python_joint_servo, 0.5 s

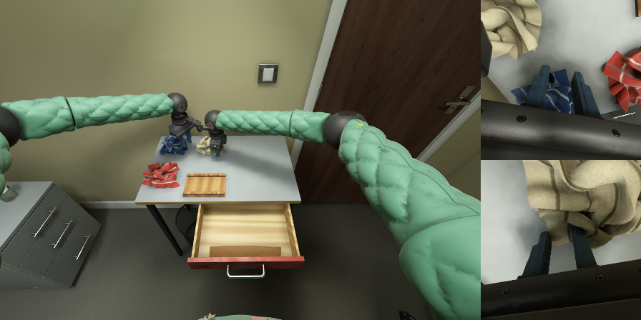R joints 75 10 -98 71 74 -72 -19, 872 113 815, 10 1 -100, 99 -12 9, 28. L joints 84 42 -102 87 85 -73 -78, 861 262 887, 0 0 -100, -82 57 0, 30. Torso joints 758. Base. Head 0 46. Camera 148 4 1517, 69 0 -73, 0 -100 0
right.servo_j([1.313, 0.181, -1.712, 1.238, 1.291, -1.258, -0.324])
right.gripper.move(0.028)
left.servo_j([1.458, 0.734, -1.784, 1.523, 1.488, -1.275, -1.366])
left.gripper.move(0.030)
torso.move(0.758)
base.move(0.000, 0.000, 0.000)
head.move(0.000, 0.800)

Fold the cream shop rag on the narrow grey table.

right.servo_j([1.308, 0.212, -1.716, 1.305, 1.273, -1.261, -0.286])
